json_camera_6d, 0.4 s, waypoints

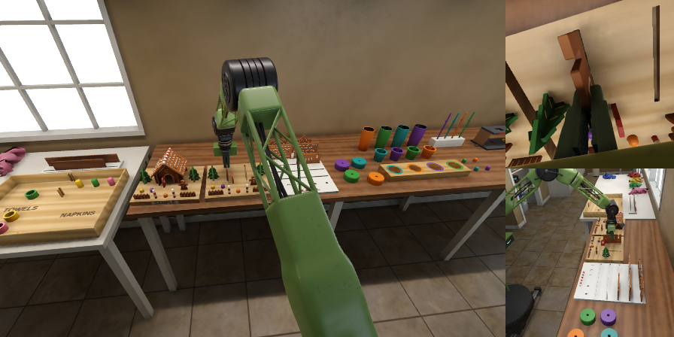R -133 -5 1185, 0 79 61, 99 -6 9, 6. Base. Camera 757, 0 -80 -60
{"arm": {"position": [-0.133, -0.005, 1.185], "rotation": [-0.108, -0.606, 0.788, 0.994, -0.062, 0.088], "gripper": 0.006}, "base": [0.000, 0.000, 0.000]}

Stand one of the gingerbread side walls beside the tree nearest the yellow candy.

{"arm": {"position": [-0.132, -0.002, 1.187], "rotation": [-0.107, -0.606, 0.788, 0.994, -0.062, 0.088], "gripper": 0.000}, "base": [0.000, 0.000, 0.000]}
